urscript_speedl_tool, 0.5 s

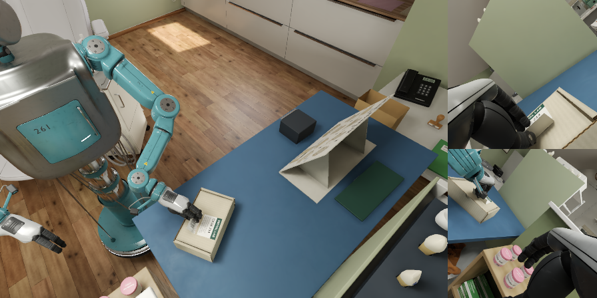R -542 716 255, 21 97 -8, 90 -22 -37, 58, tips 15 10 124, 21 83 126, 5 83 125. L -150 806 356, 45 87 -18, -81 49 33, 9, tips 13 -34 124, 16 -59 126, 3 -57 126. Base. Camera 898, -5 77 63, 100 6 0

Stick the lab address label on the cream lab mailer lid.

speedl(in_tool([0.000, 0.000, 0.000, 0.00, 0.00, 0.00]), a=5) # right
rq_move(102) # right
set_thumb([0.000, 0.000, 0.000]) # right
set_index([0.000, 0.000, 0.000]) # right
set_middle([0.000, 0.000, 0.000]) # right
speedl(in_tool([-0.001, -0.013, 0.018, -0.64, 0.00, 0.00]), a=5) # left
rq_move(27) # left
set_thumb([0.006, 0.078, -0.009]) # left
set_index([0.007, -0.047, -0.002]) # left
set_middle([0.002, -0.051, -0.001]) # left
set_base([0.000, 0.000, 0.000])
